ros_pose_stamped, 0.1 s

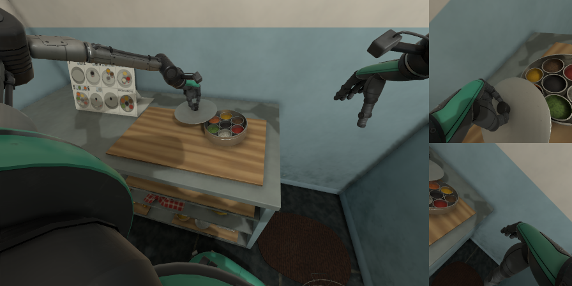R 581 -80 255, 0 0 -100, 91 42 0, 96, tips 15 -12 123, 21 106 124, 4 106 125, -13 107 122, -28 104 102. L 567 427 127, -1 0 -100, -100 -8 1, 13, tips 15 -28 124, 15 -66 125, 7 -45 63, -10 -42 56, -22 -42 51. Base. Camera 114 43 505, 57 37 -73, 50 -86 -5
right_pose: {position: {x: 0.5808, y: -0.0798, z: 0.2554}, orientation: {x: -0.540, y: -0.842, z: 0.001, w: 0.002}}
right_gripper: {position: 0.0960}
right_thumb: {thumb_x: 0.0150, thumb_y: -0.0120, thumb_z: 0.1231}
right_index: {index_x: 0.0211, index_y: 0.1056, index_z: 0.1242}
right_middle: {middle_x: 0.0040, middle_y: 0.1063, middle_z: 0.1253}
right_ring: {ring_x: -0.0125, ring_y: 0.1067, ring_z: 0.1216}
right_little: {little_x: -0.0281, little_y: 0.1044, little_z: 0.1022}
left_pose: {position: {x: 0.5673, y: 0.4271, z: 0.1273}, orientation: {x: 0.734, y: -0.680, z: -0.006, w: 0.002}}
left_gripper: {position: 0.0128}
left_thumb: {thumb_x: 0.0152, thumb_y: -0.0277, thumb_z: 0.1243}
left_index: {index_x: 0.0152, index_y: -0.0664, index_z: 0.1251}
left_middle: {middle_x: 0.0065, middle_y: -0.0447, middle_z: 0.0625}
left_ring: {ring_x: -0.0102, ring_y: -0.0425, ring_z: 0.0559}
left_little: {little_x: -0.0220, little_y: -0.0419, little_z: 0.0511}
base: {forward: 0.0000, left: 0.0000, turn_left: 0.000}

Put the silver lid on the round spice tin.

right_pose: {position: {x: 0.5807, y: -0.0800, z: 0.2554}, orientation: {x: -0.540, y: -0.842, z: 0.000, w: 0.002}}
left_pose: {position: {x: 0.5810, y: 0.3886, z: 0.1284}, orientation: {x: 0.717, y: -0.697, z: -0.004, w: 0.003}}
left_gripper: {position: 0.0000}
left_thumb: {thumb_x: 0.0162, thumb_y: -0.0394, thumb_z: 0.1213}
left_index: {index_x: 0.0168, index_y: -0.0562, index_z: 0.1226}
left_middle: {middle_x: 0.0065, middle_y: -0.0447, middle_z: 0.0624}
left_ring: {ring_x: -0.0104, ring_y: -0.0425, ring_z: 0.0558}
left_little: {little_x: -0.0214, little_y: -0.0413, little_z: 0.0512}
